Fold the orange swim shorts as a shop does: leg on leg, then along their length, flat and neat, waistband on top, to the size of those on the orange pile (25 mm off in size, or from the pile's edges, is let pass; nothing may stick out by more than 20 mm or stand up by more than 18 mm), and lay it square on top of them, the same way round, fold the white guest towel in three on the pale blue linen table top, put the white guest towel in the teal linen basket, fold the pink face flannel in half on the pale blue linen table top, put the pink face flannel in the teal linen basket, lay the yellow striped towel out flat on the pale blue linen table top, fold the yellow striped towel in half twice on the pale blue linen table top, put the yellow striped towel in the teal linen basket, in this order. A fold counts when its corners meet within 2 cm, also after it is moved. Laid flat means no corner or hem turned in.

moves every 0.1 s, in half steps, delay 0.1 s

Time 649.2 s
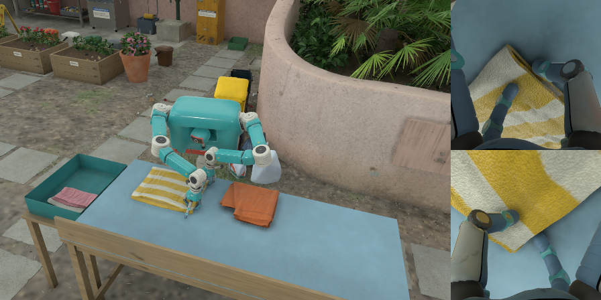C533 R472822598484599505595517474026t500482623i596500608m500521623r404500609e431753649 L491822653484599504595516474025t500518623i592500612m500479623r406500610e567751632

R494504510502500508500t500505500m500496500 L498504504502500508500t500496500m500505500
R494504510502500508500t500506500m500495500 L498504506502500508500t500495500m500506500
R494504512502498510500t500506499m500495500 L498504506502500510500t500495500m500507499
R492504512504500512500t500502499m500497500 L496504504502500512500t500495500m500507499
R490504512504500514500t500511494i499500501m500486494r501500500 L496502504502500512500t500494500m500508499
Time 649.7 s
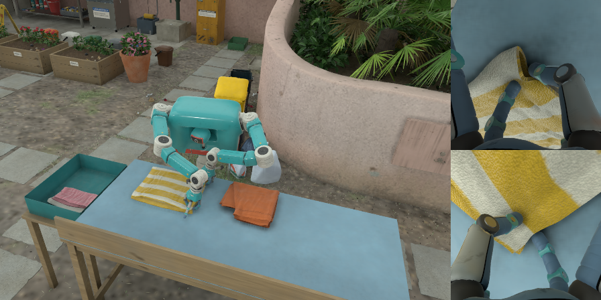C533 R471822599477597506594523475019t500486625i596500608m500519624r404500609e434753649 L489822653477597506594524475016t500513624i592500612m500483624r406500610e571753633

R490504514504500512500t500520488i498500502m500474485r503500503 L498502504504500510500t500494499m500507499
R492502514502500508500t500525483i496500504m500467477r505500504 L500502504502500506500t500493499m500508499
Ri495500504r505500504 Lt500493499m500508499
Rt500521485i495500504r505500504 Lt500493499m500509498
Rt500515490i495500504m500474481r505500504 Lt500493496m500512494
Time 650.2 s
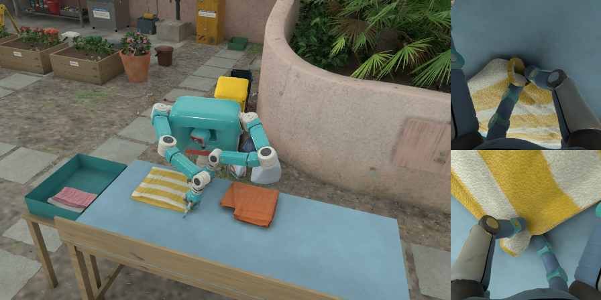C533 R469822599470595509592532475002t500496619i593500611m500512621r409500613e439754651 L488822654470595508592531475004t500507624i592500612m500489625r406500610e574755634

Ri495500504r506500504 L502504504500500500500t500483490i502500499m500525484r501500500
R498500512i494500504r506500504 Lt500475482i499500501m500536472r503500503
Rt500515489i494500504r505500503 Lt500474480i496500503m500537469r505500504
Ri494500504r505500503 Li494500504r505500504
Ri494500503 Li494500504r505500503
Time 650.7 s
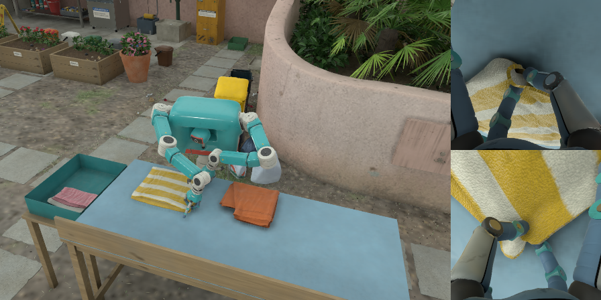C533 R469822599470595509592532475002t500496619i585500617m500512621r416500618e440754651 L488822654470595508592531475001t500505624i592500613m500491625r409500613e574755634

Ri496500502r503500502 Li494500504r504500503
Rr502500501 Li494500504r504500502
R498494512i496500502 L502498506i494500503r504500503
R498490512498500498500 L502494506500500498500i495500503r503500502
R498484512498500496500i496500502r501500500 L500488504498500496500i496500502r503500502
